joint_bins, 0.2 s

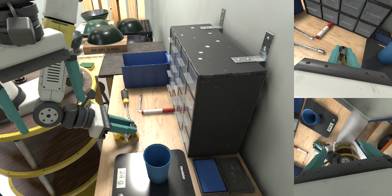R joints -13 17 -1 92 -9 73 15, 564 -94 1134, 0 0 -100, 0 -100 0, 110. L joints -15 47 20 125 93 -80 -15, 538 119 904, 42 73 -54, 86 -51 0, 26. Camera 906 -183 1367, -56 59 -59, 75 66 -5

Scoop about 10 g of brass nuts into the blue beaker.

128 128 128 128 128 128 128 255 133 124 131 129 130 136 123 1
